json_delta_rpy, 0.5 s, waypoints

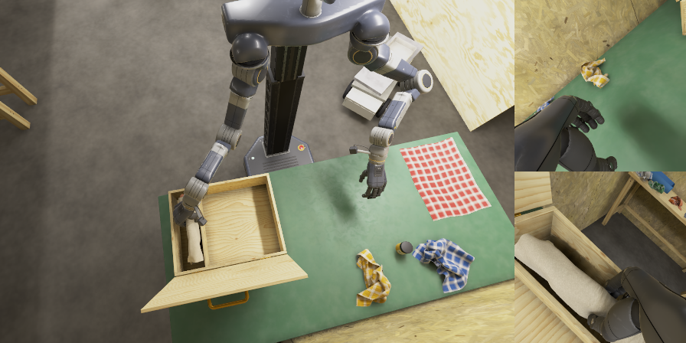R 469 -550 943, 6 18 -98, 17 -97 -17, 10, tips 17 32 125, 21 60 126, 4 56 125, -13 52 122, -28 53 109. L 499 172 963, 6 -8 -100, -99 14 -7, 52, tips 15 -13 125, 21 -80 125, 4 -80 125, -13 -81 122, -27 -83 109. Base. Camera 774 -347 2060, -38 9 -92, 23 97 0

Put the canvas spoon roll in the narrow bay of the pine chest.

{"right": {"position": {"x": 0.3, "y": -1.5, "z": -12.6}, "rotation": {"roll": -1.0, "pitch": -0.2, "yaw": 0.0}, "grip": 0.00, "thumb": {"thumb_x": -0.7, "thumb_y": 15.8, "thumb_z": -5.6}, "index": {"index_x": -0.4, "index_y": -9.9, "index_z": -3.2}, "middle": {"middle_x": 0.2, "middle_y": -2.6, "middle_z": -0.9}, "ring": {"ring_x": 0.1, "ring_y": -0.4, "ring_z": -0.1}, "little": {"little_x": 0.4, "little_y": -0.2, "little_z": 0.2}}, "left": {"position": {"x": 0.0, "y": -0.1, "z": 0.0}, "rotation": {"roll": 0.0, "pitch": -0.1, "yaw": 0.4}, "grip": 0.55, "thumb": {"thumb_x": 0.1, "thumb_y": 0.1, "thumb_z": 0.0}, "index": {"index_x": 0.1, "index_y": -0.1, "index_z": 0.5}, "middle": {"middle_x": 0.0, "middle_y": -0.2, "middle_z": 0.5}, "ring": {"ring_x": 0.0, "ring_y": 0.4, "ring_z": 0.0}, "little": {"little_x": 0.1, "little_y": -0.1, "little_z": -0.2}}, "base": {"forward": 0.4, "left": 0.0, "turn_left": 0.0}}
